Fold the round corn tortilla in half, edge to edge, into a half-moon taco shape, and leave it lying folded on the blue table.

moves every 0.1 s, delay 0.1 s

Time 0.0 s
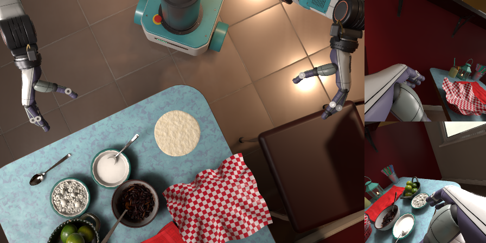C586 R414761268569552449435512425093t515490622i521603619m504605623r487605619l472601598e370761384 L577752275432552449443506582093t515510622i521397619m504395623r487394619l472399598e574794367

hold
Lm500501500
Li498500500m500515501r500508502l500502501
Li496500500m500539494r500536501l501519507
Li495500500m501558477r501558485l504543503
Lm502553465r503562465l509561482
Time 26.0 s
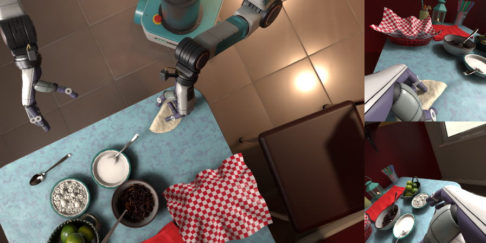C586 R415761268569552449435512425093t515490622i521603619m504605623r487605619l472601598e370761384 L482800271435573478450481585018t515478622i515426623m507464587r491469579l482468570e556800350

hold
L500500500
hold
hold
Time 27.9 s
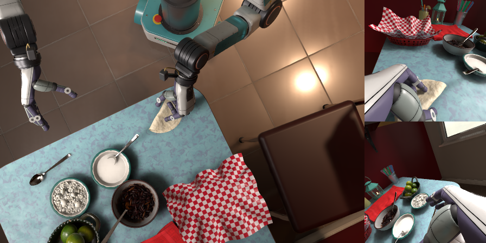C586 R414761268569552449435512425093t515490622i521603619m504605623r487605619l472601598e370761384 L481800271435573479451481585018t515478622i515426623m507464587r491469579l482468570e556800350

hold
hold
hold
hold
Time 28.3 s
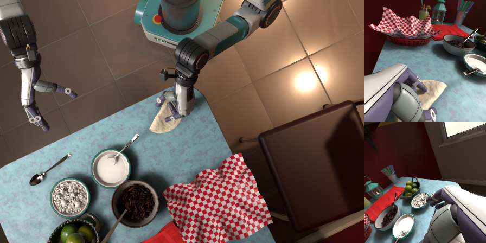C586 R414761268569552449435512425093t515490622i521603619m504605623r487605619l472601598e369761384 L481800271435573479451481585018t515478622i515426623m507464587r491469578l482468570e556800350

hold
hold
hold
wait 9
L499494504
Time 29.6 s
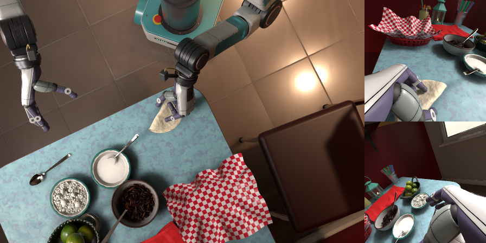C586 R414761268569552449435512425093t515490622i521603619m504605623r487605619l472601598e369761384 L481800271435573479451481585018t515478622i515426623m507464587r491469579l482468570e556800350

L497488508
L494486513e495500498
R500500500 L492490516
R499500500 L492497515
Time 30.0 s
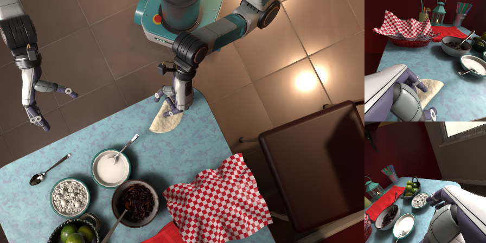C586 R415761268569552449435512425093t515490622i521603619m504605623r487605619l472601598e370761384 L480796275435573478450481585018t515478622i515426623m507464587r491469579l482468570e555800350

L493504513
L497509507
L502510501
L506508497
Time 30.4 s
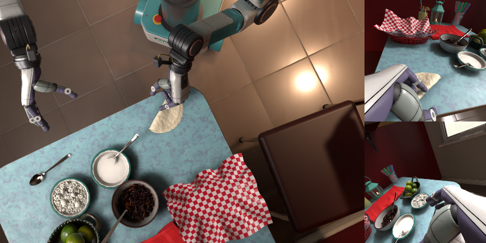C586 R414761268569552449435512425093t515490622i521603619m504605623r487605619l472601598e370761384 L478798279435573478450481585018t515478622i515426623m507464587r491469579l482468570e553801353

L508504495
L509501495
L508499495
L506495496
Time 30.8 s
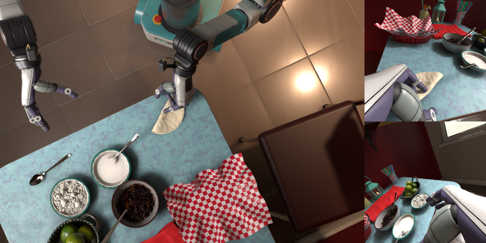C586 R414761268569552449435512425093t515490622i521603619m504605623r487605619l472601598e370761384 L481800277435573479451481585018t515478622i515426623m507464587r491469579l482468570e557800354

L505488497500501500500
L508476495500507500500e511494479
L513466491500513500500e520489468
L521462486500516499500e526484463
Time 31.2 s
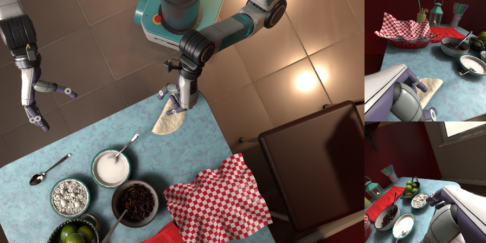C586 R414761268569552449435512425093t515490622i521603619m504605623r487605619l472601598e370761384 L484792275434573483457481588018t515478622i515426623m507464587r491469579l482468570e559799349

L526461482500516500500e529480464
L529466479500516500500
L529475479500515500500
L519486487500510500500
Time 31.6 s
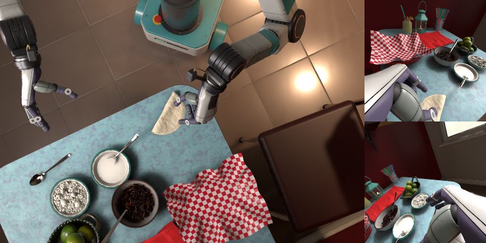C586 R414761268569552449435513425093t515490622i521603619m504605623r487605619l472601598e369761384 L495777267432573499479481596018t515478622i515426623m507464587r491469579l482468570e571790334

L507494497
hold
hold
R501499500
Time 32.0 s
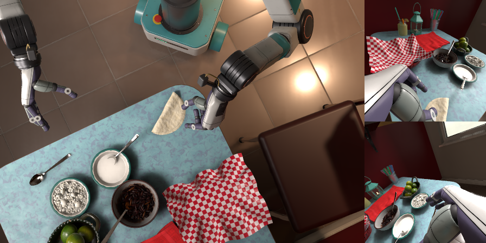C586 R414761268569552449435512425093t515490622i521603619m504605623r487605619l472601598e370761384 L499775265432573503485481597018t515478622i515426623m507464587r491469579l482468570e576787331

hold
hold
hold
hold
hold
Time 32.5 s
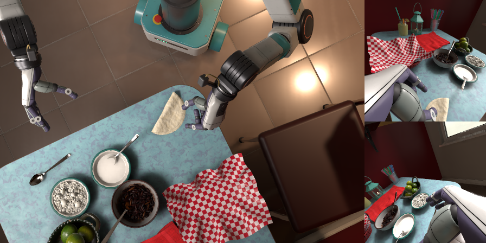C586 R415761268569552449435512425093t515490622i521603619m504605623r487605619l472601598e370761384 L499775265432573503484481597018t515478622i515426623m507464587r491469579l482468570e576787331

hold
hold
hold
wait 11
R500499502 L500499501
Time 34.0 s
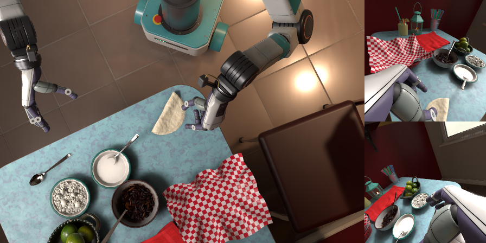C586 R415761267569552449435513425093t515490622i521603619m504605623r487605619l472601598e370761384 L499775265432573503484481597018t515478622i515426623m507464587r491469579l482468570e576787332

hold
L499500500
hold
hold
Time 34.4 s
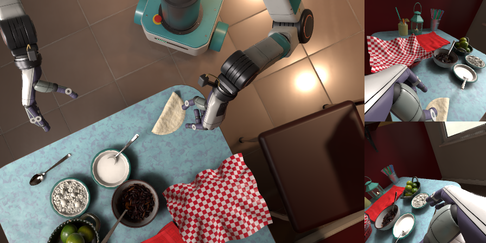C586 R415761268569552449435512425093t515490622i521603619m504605623r487605619l472601598e370761384 L499775265432573503484481597018t515478622i515426623m507464587r491469579l482468570e576787332

hold
hold
L500499501
hold
hold
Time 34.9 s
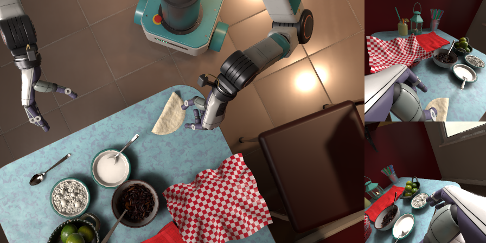C586 R414761268569552449435512425093t515490622i521603619m504605623r487605619l472601598e369761384 L499775265432573503484481597018t515478622i515426623m507464587r491469579l482468570e576787331

L501500500
hold
hold
hold
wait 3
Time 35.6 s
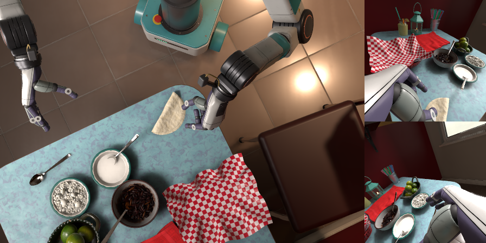C586 R415761268569552449435512425093t515490622i521603619m504605623r487605619l472601598e370761384 L499775265432573503484481597018t515478622i515426623m507464587r491469579l482468570e576787332

hold
R500499501
hold
L500500500
hold
L500499500
done
